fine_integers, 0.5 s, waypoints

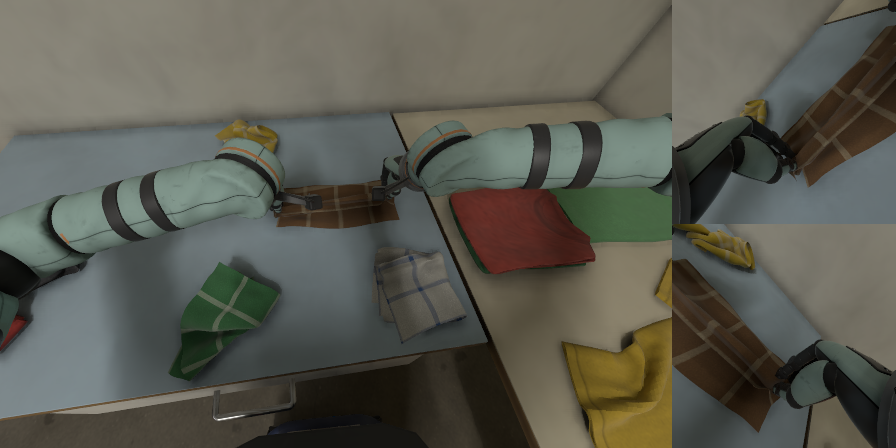R 571 -149 165, 2 0 -100, 100 6 2, 0, tips 11 38 102, 18 45 105, 2 45 104. L 554 63 163, 2 0 -100, -100 -6 -2, 0, tips 13 -37 103, 17 -47 105, 3 -41 103. Base. Head -5 38. Camera 228 -8 566, 57 -7 -82, -8 -100 2
57117,-14931,16458,21441,22806,224,0,1139,3806,10213,1822,4465,10523,235,4517,10382,55437,6322,16335,-22793,21510,-218,0,1318,-3661,10315,1723,-4688,10496,253,-4095,10268,0,0,0,-870,6644

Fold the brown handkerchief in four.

59110,-15097,20458,21311,22917,199,0,1710,6286,8789,1582,2400,9393,436,3618,9981,57430,6155,20335,-22663,21628,-215,0,1719,-6465,8707,1631,-2548,9424,370,-3565,9918,3,-70,-3,-878,6645
